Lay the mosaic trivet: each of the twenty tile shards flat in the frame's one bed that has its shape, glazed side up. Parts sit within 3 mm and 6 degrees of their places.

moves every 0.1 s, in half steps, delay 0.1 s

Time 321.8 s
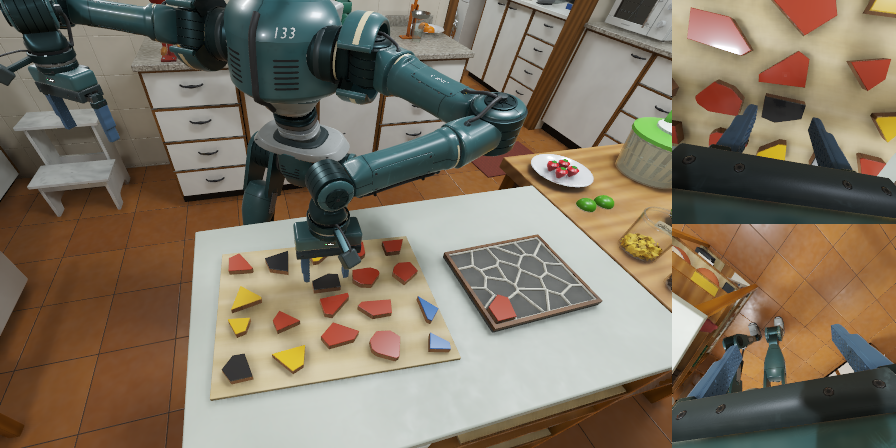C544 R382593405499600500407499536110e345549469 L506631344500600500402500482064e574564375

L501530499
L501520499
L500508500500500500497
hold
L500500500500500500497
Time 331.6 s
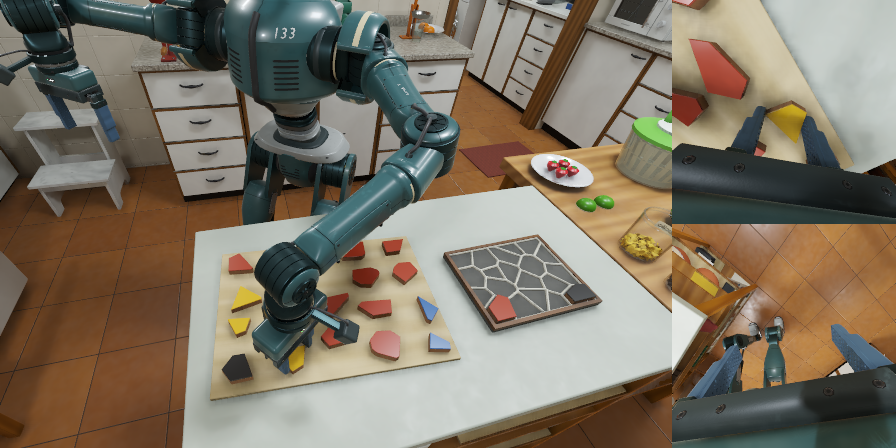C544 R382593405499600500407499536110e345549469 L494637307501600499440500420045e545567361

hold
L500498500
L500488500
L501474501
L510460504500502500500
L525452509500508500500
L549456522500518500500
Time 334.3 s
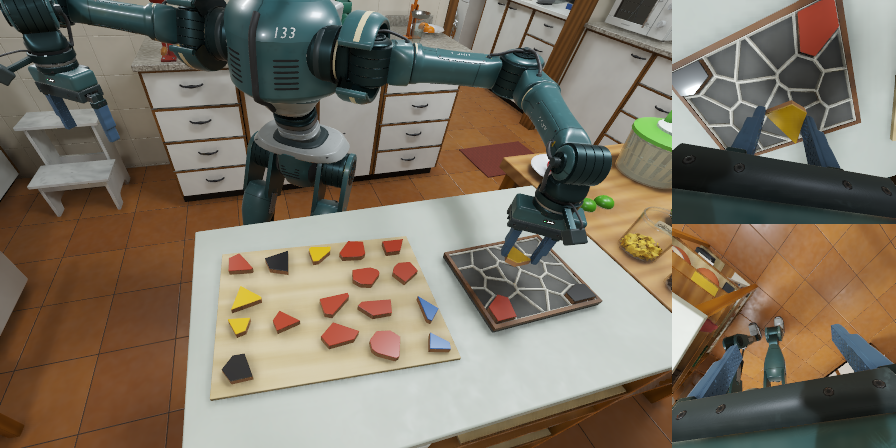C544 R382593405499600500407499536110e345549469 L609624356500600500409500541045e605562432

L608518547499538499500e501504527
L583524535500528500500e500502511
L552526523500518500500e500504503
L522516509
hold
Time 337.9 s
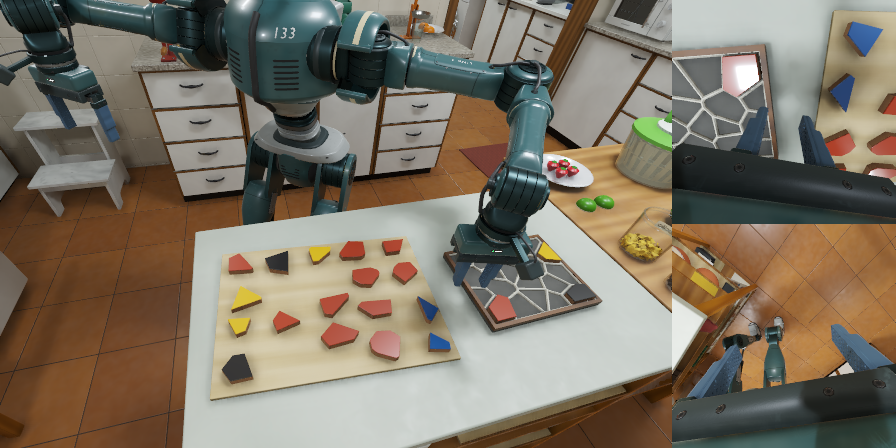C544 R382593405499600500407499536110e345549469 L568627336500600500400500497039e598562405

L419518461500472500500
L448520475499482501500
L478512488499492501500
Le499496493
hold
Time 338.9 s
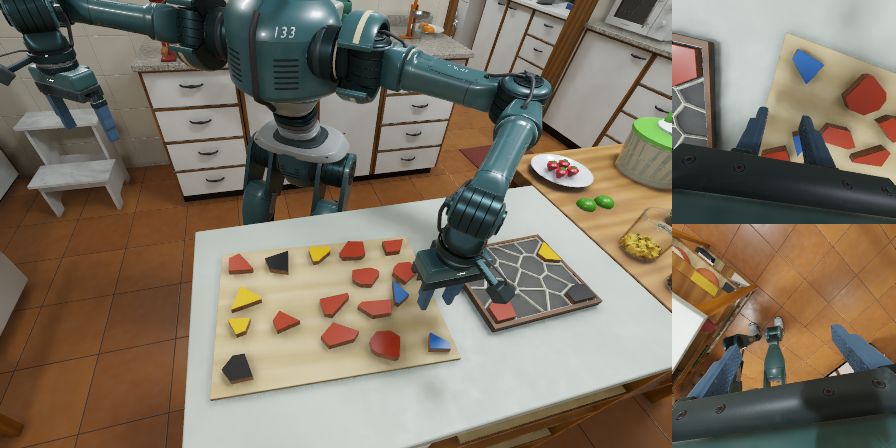C544 R382593405499600500407499536110e345548469 L555628327500600500405500468039e591562393

L494492456500438500500
L495498455500436500500e475494465
Re500506497 L495506455500436500500e473494463
L495510457500440500500
L498518469500456500500
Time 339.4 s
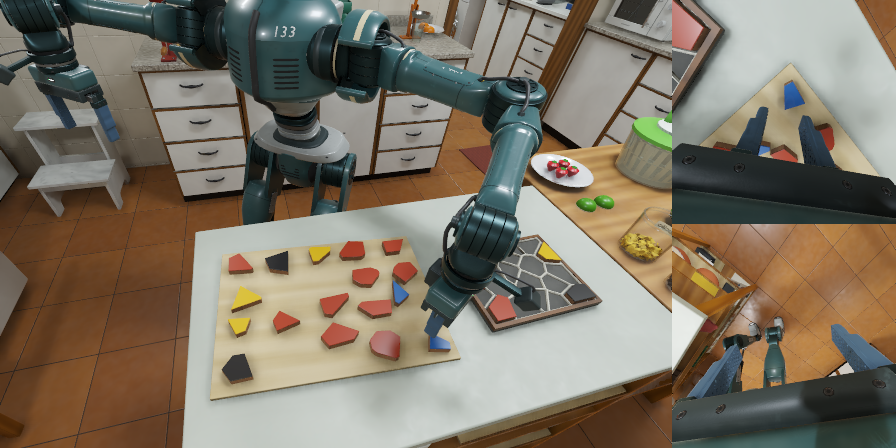C544 R382594405499600501407499536110e345549469 L554628315500600500438500421039e584562384

L499520482499472499500
L500514492499486499500
hold
L500500500500500500500
L500500500
hold
L500502500
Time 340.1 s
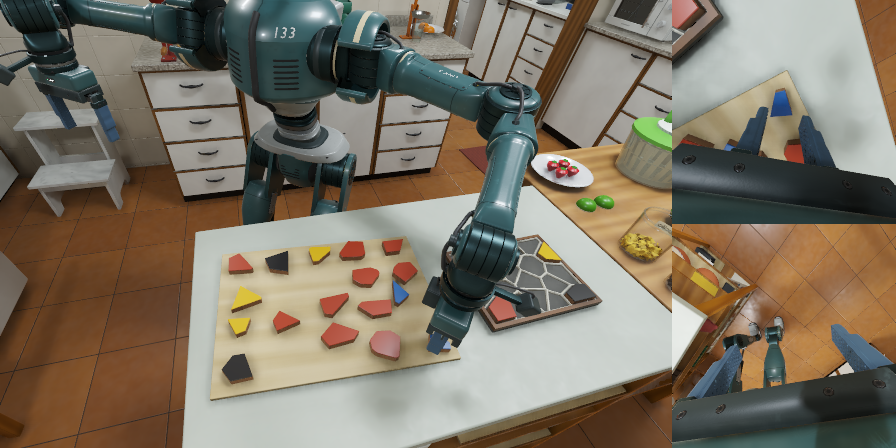C544 R382593405499600500407499536110e345549469 L554631313500600500449500414039e582562382

L501510501
L500520503
L501530501
L500530500
L500520500
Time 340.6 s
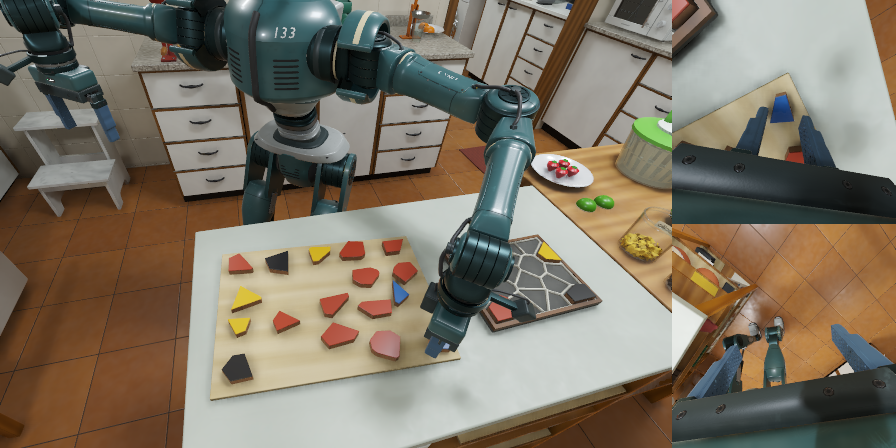C544 R382593405499600500407499536110e345549469 L554636313500600500449500414039e582564381

L500508500500500500497
L500500500
L500498500500500500497
hold
L500500500500500500497
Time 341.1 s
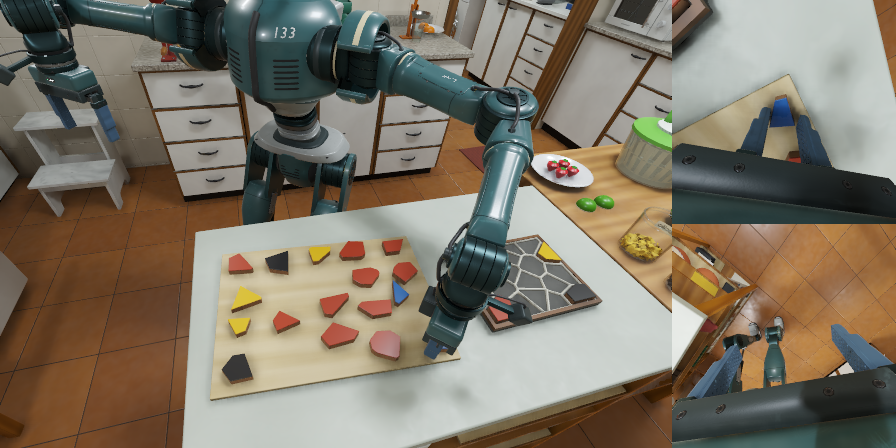C544 R382593405499600500407499536110e345549469 L554637313500600500449500414033e582564381

L500500500
L500500500500500500497
hold
L500498500
L500488500500500500497
L500474500500502500500
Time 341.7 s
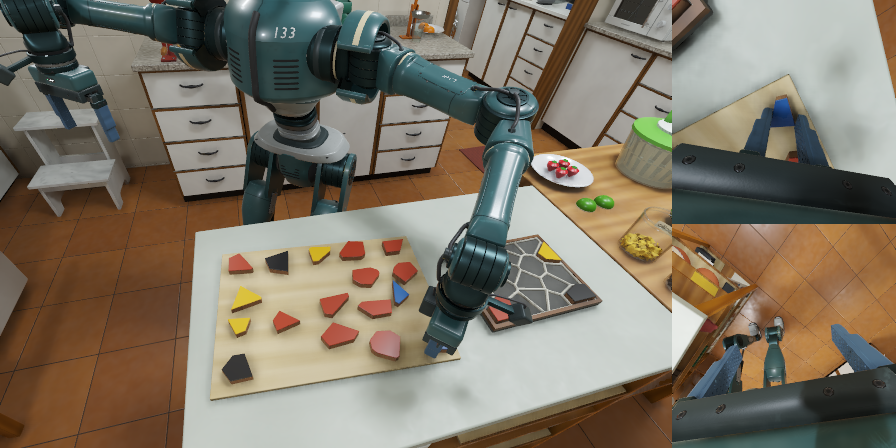C544 R382593405499600500407499536110e345549469 L554637313500600500449500414029e582564382

L504460504500508500500
L508454509500516500500
L517456517500530500500
L523464525500546500500
L532476530500560500500
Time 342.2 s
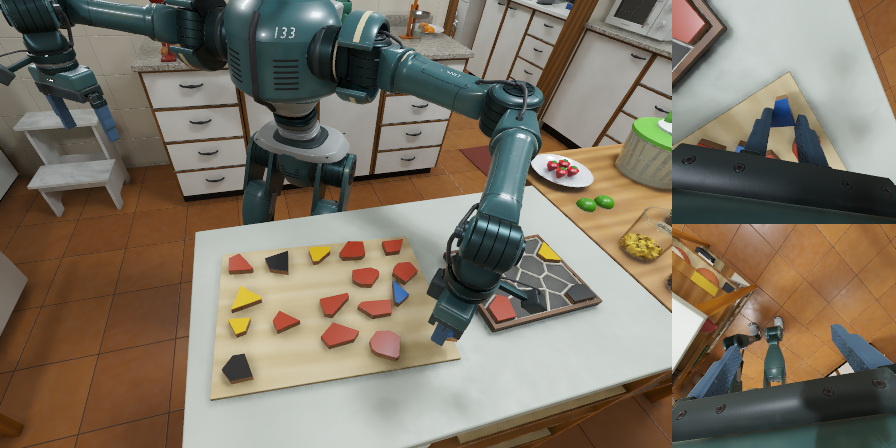C544 R382593405499600500407499536110e345549469 L556626315500600500435500424028e586561386

L537488536500570500500
L539496538500572500500
L539500538500572500500
L539502538500574500500
L539500538500574500500
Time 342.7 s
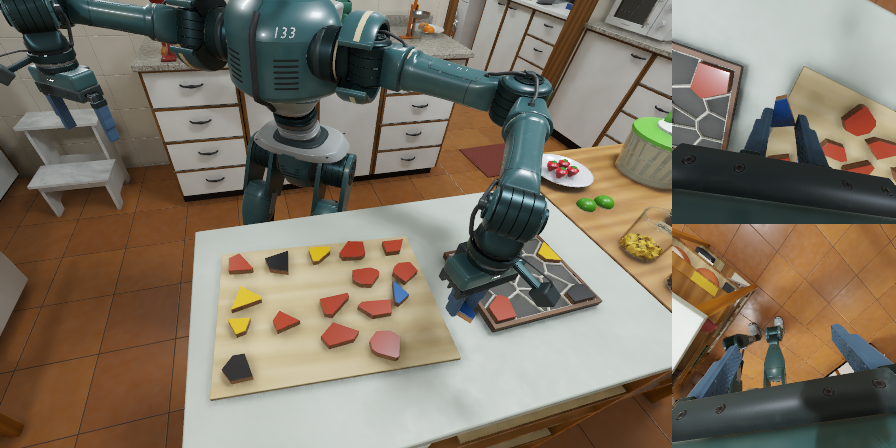C544 R382593405499600500407499536110e345549469 L566624325500600499403500477028e594562397

L539500538500572500500
L539500538500572500500
L537500539500574500500
L537500539501574499500
L539500538501572499500
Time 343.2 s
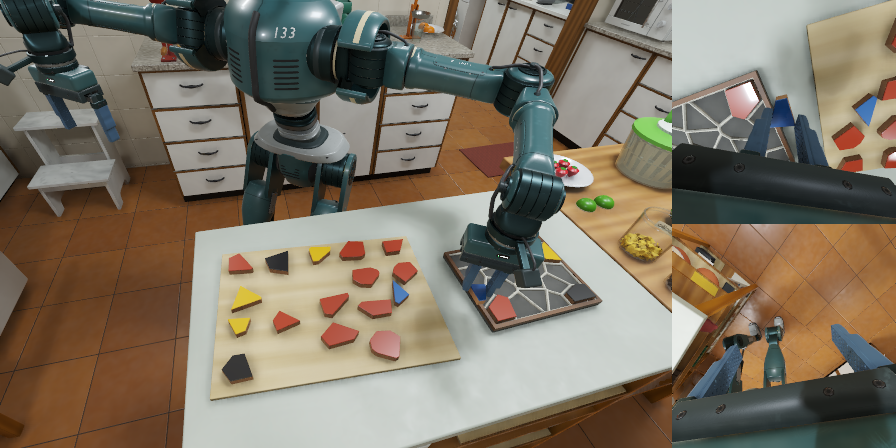C544 R382593405499600500407499536110e345549469 L576624334500600499407500537028e599561406

Re500498500 L537500536501574501500e516506543
L537500536501574501500e514508544
L537500536500574500500e512506544
L540502539500572500500e510502546
L539504538500572500500e510500546
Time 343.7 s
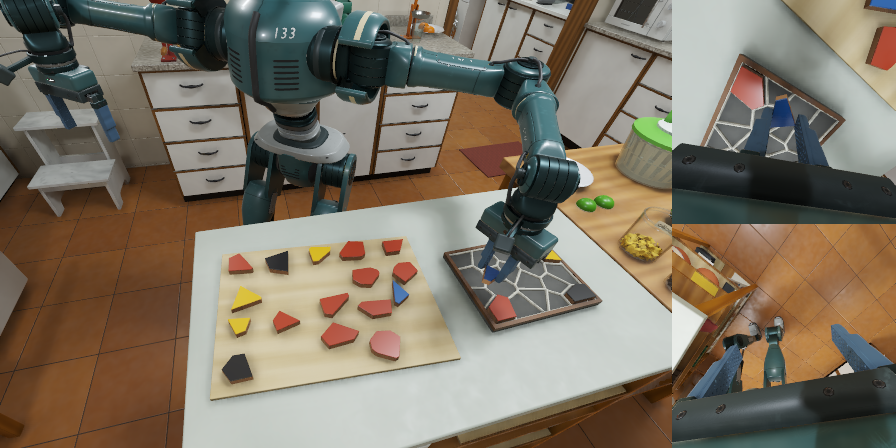C544 R382593405499600500407499536110e345549469 L587624345500600500456500590028e603562420

L539510538500574500500e507502543
L536518535500572500500
L526524528501554501500
L517526517500532500500
L510516507500516500500
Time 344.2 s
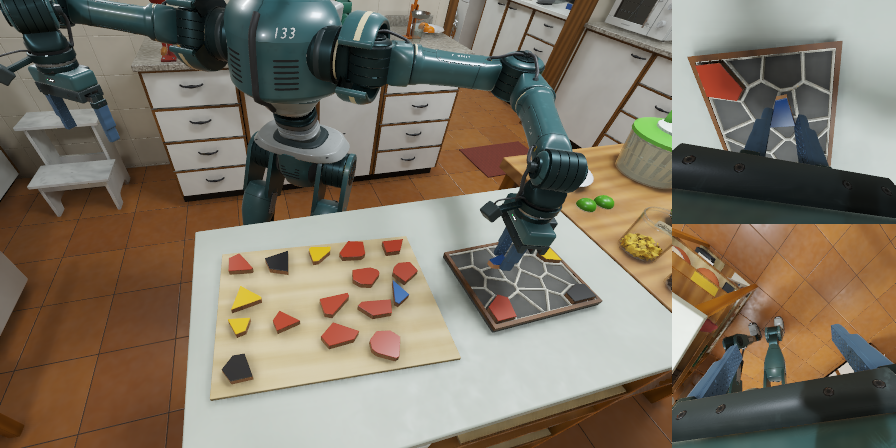C544 R382593405499600500407499536110e345549469 L596628353500600500512500599028e604562428

L503506503
hold
hold
L500506497
L500514497
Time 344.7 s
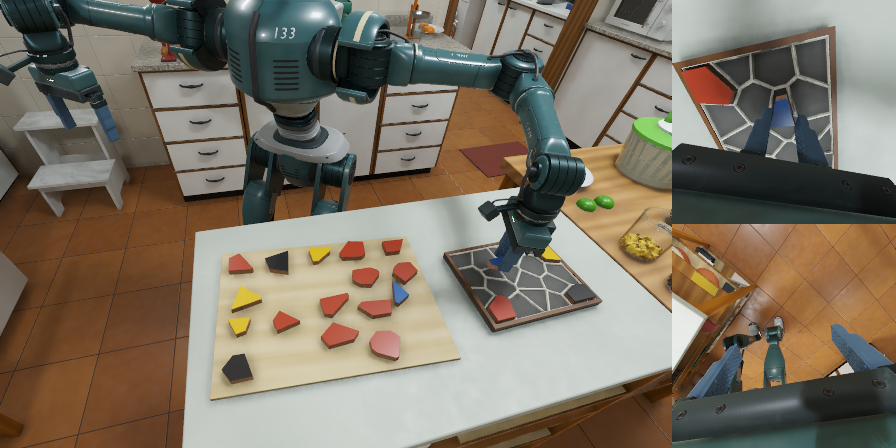C544 R382593405499600500407499536110e345549469 L596630354500600500517500599028e604562428

L499520499
L500522500
L500520500
L500516500
L500510500
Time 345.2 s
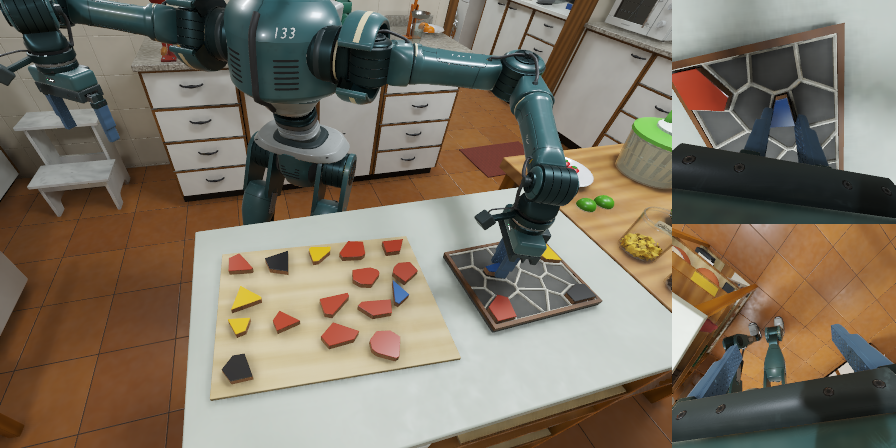C544 R382593405499600500407499536110e345549469 L596635354500600500516500599028e604562427

L500504500497500500506
hold
L500500500500500500500
hold
L500498500
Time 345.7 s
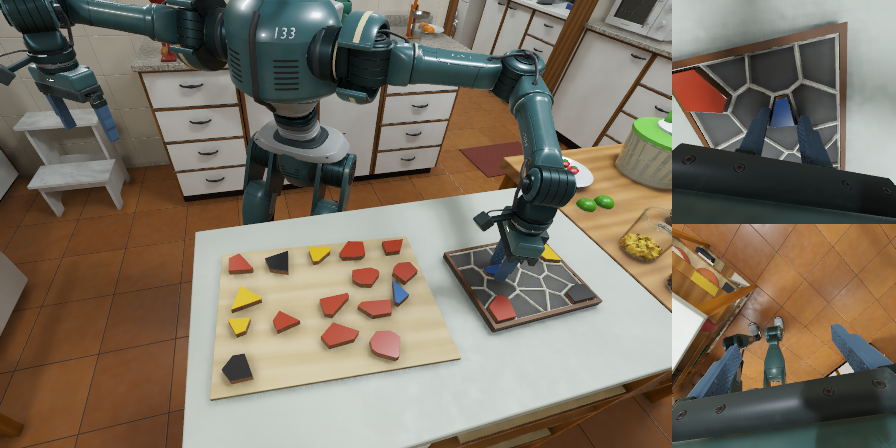C544 R382593405499600500407499536110e345549469 L596636354500600500516500599034e604562427

L500488500
L499476499
L497470491501502499500
L493468481502506496500
L485472461503512494500
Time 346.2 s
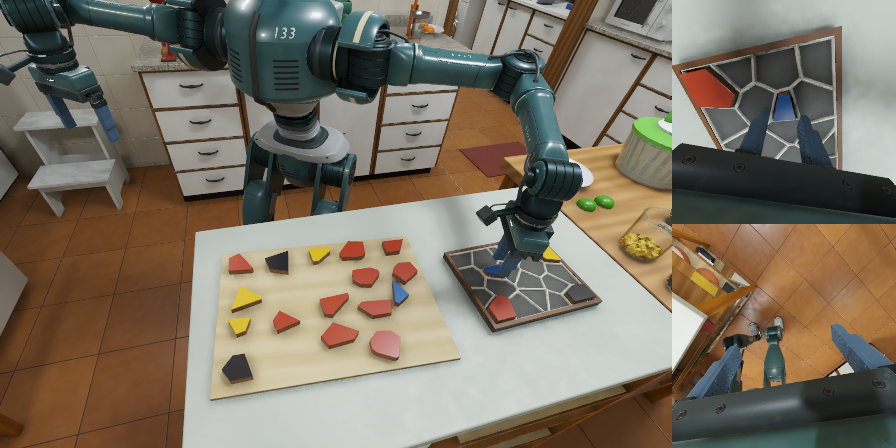C544 R382593405499600500407499536110e345549469 L596631353501600500518500598034e604562427

L479478443504516493500
L472488424506522492500
L468496414507524487500
L465504411507526487500
L468512414507526487500
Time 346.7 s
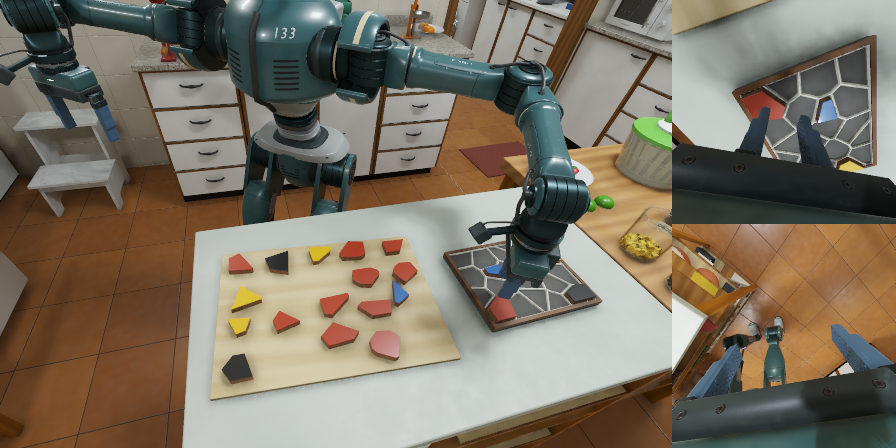C544 R382593405499600500407499536110e345549469 L589627335509599504535493594034e600562409

L476518434506520492500e459502423
L485520459503512494500e472500450
L493514481e486498480
hold
hold
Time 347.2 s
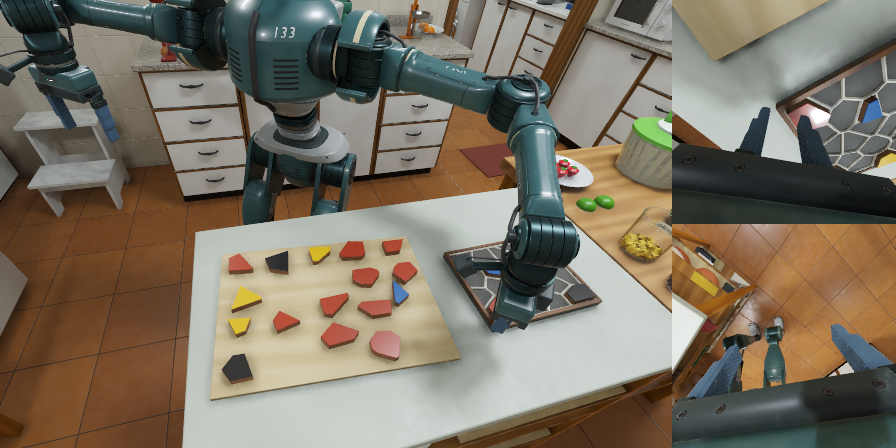C544 R382593405499600500407499536110e345549469 L584631322515599507546487588034e590562392

hold
hold
hold
L501500501
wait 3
L494490503500492500500
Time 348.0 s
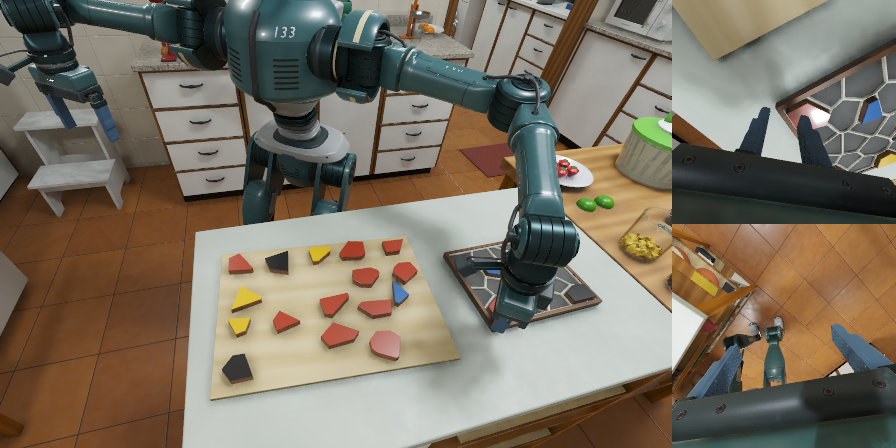C544 R382593405499600500407499536110e345549469 L584631323515599506545487588034e591562392

L486480505497478500503
L469478511492458500500
L456484517490440501500
L449490519489430503500
L450494520490428501500
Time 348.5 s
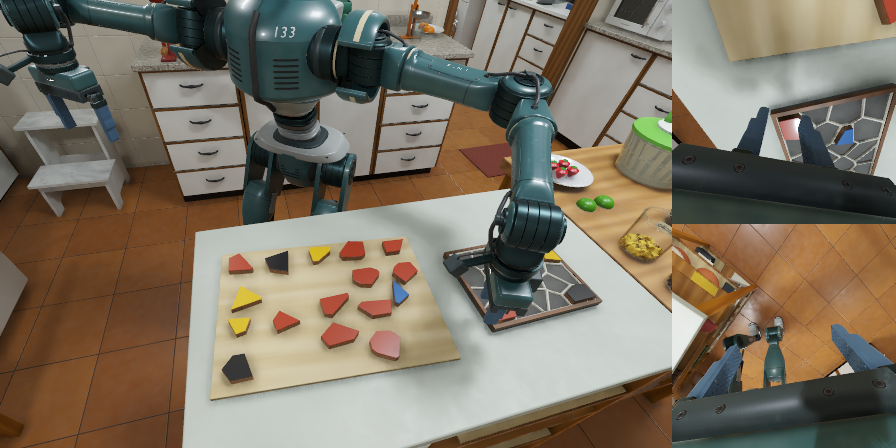C544 R382593405499600500407499536110e345549469 L577627325513599505513493599037e592562394

L450498520490428501500
L450500517491430503500
L449500519491428503500
L450500520493428504500
L450500520493428504500
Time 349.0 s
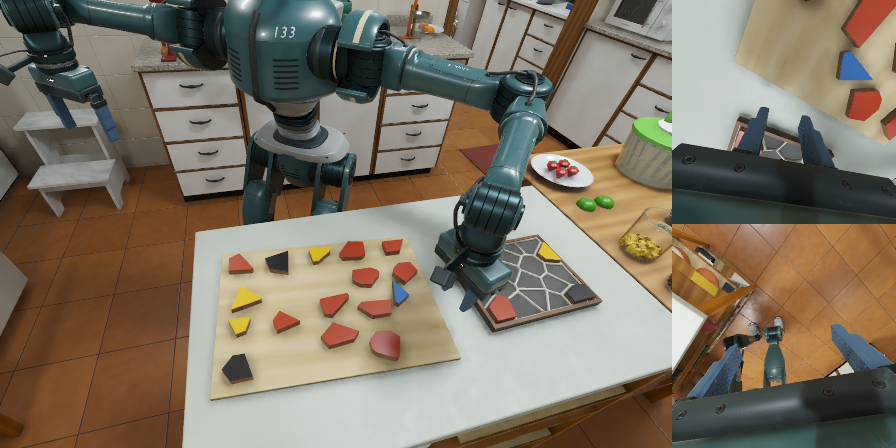C544 R382593405499600500407499536110e345549469 L562626331507600503444502583037e593562396

L451500519494428503500
L450502520496428504500
L450504520496428504500
L451508519496428504500
L452512516496432504500
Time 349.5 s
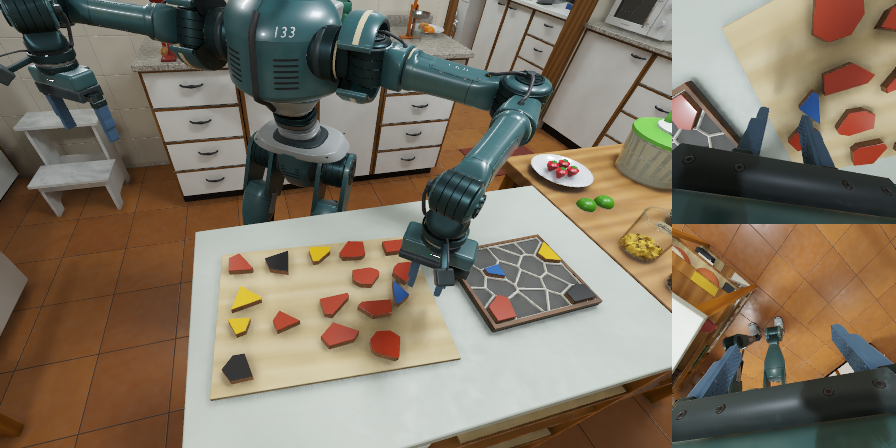C544 R382593405499600500407499536110e345549469 L549627336502600501405502531037e593562396

L463518513498448504500
L476518509498466504500
L490512504500484503500
hold
L500502500
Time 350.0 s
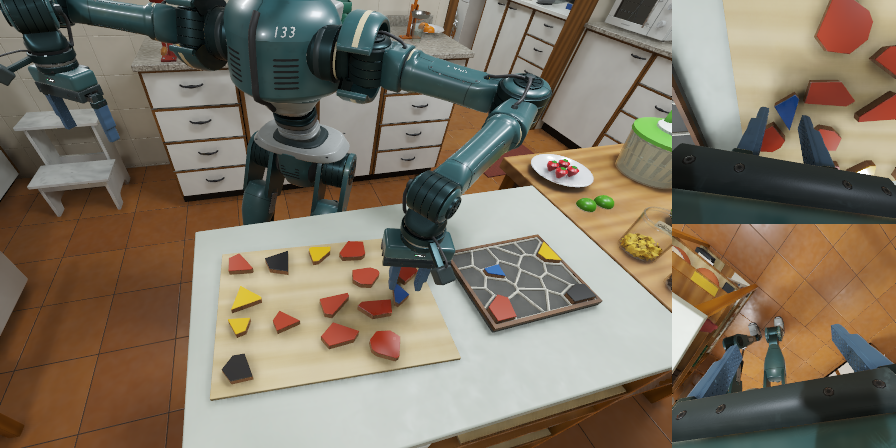C544 R382593405499600500407499536110e345549469 L543630338500600500400500504037e593563395

hold
L500502500
L499510501499500499500
L499522501
L499530501499500499500
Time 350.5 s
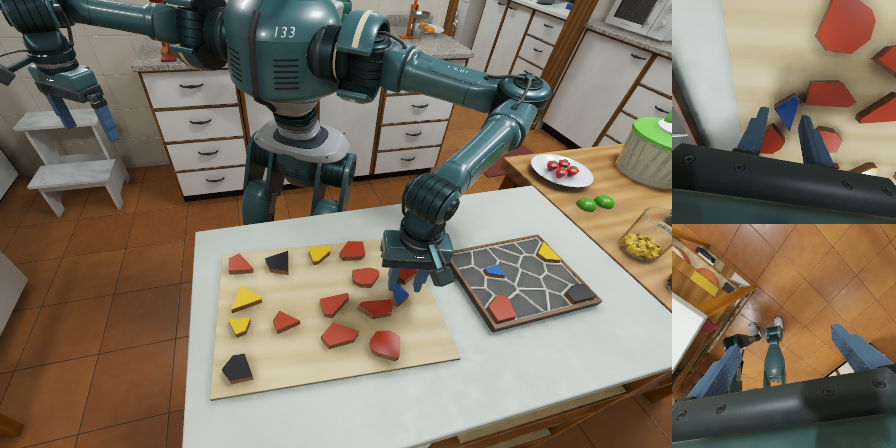C544 R382593405499600500407499536110e345549469 L543633339500600500400500504037e592563395

L500530500
L500520500
L500508500500500500497
hold
L500500500500500500497
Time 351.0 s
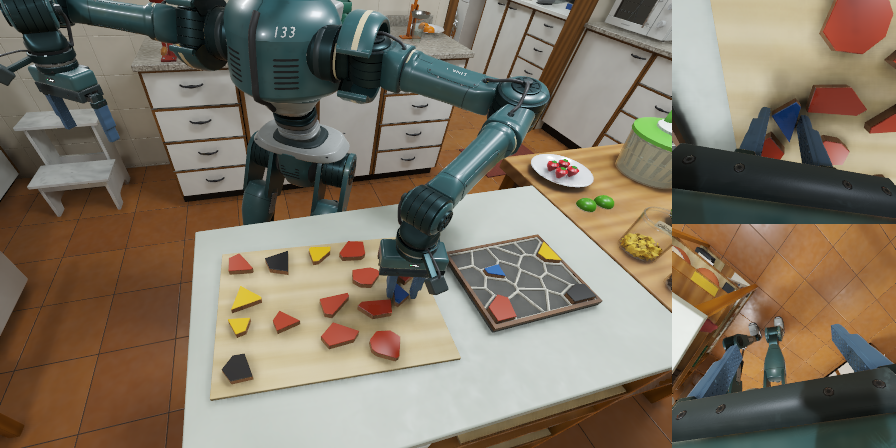C544 R382593405499600500407499536110e345549469 L543637339501600499400501504034e592564394

hold
L500498500500500500497
hold
L500500500500500500497
hold
L500498500
L500488500
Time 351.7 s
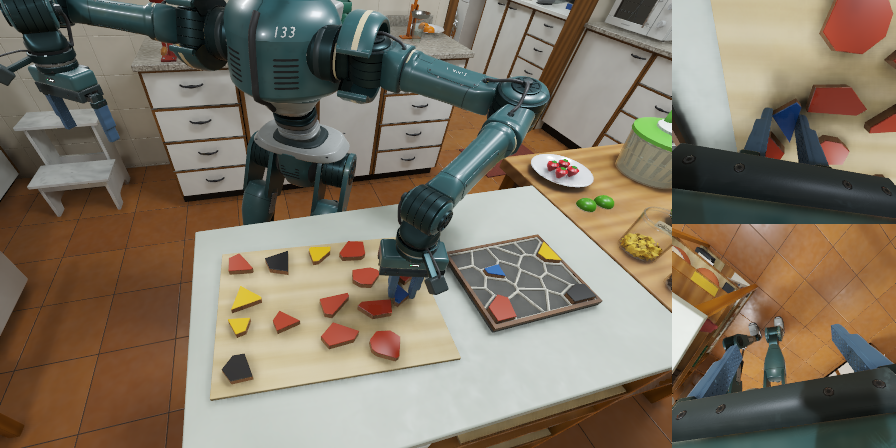C544 R382593405499600500407499536110e345549469 L543637338501600499400501504028e592564394

L501474501
L510460504500496500500
L522452509500488500500
L545454521500478500500
L566462534500470500500
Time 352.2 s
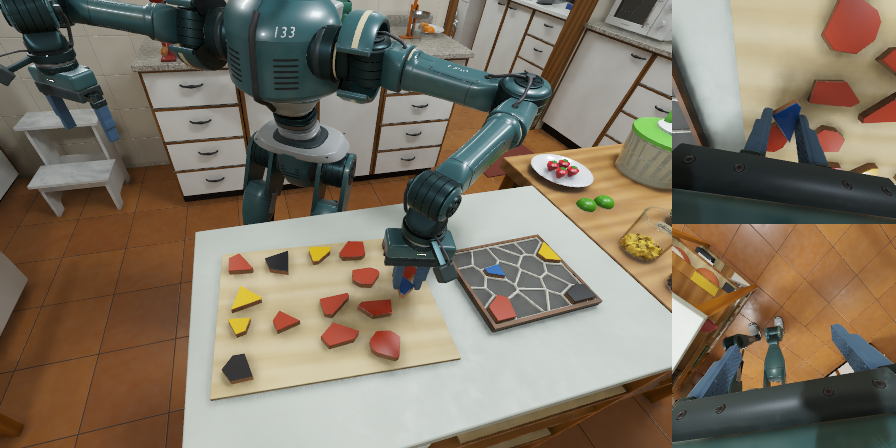C544 R382593405499600500407499536110e345549469 L546628340501600499400501498028e595562400

L585476543500460500500
L595490548500454500500
L601498551501452501500
L601498551501452501500e523492591
L603500551500450500500e515498585
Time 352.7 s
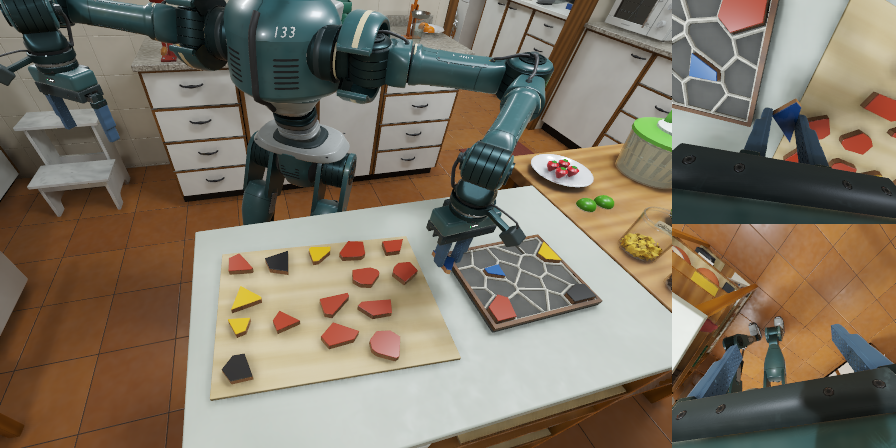C544 R382593405499600500407499536110e345549469 L570624352500600499408500460028e603559422

L603500551500450500500e509500579
L602502549500452500500
L602504549501452499500
L601510551503452500500
L596516549501454501500
